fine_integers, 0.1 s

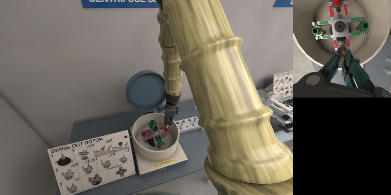R 595 -318 230, 0 1 -100, 91 -41 0, 11. Base. Camera 133 -26 854, 75 -23 -62, -29 -96 0
59534,-31811,22970,-26280,-17098,-62,1068,0,0,0

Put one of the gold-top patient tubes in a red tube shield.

59499,-31809,20499,-26275,-17124,-104,0,1,3,0
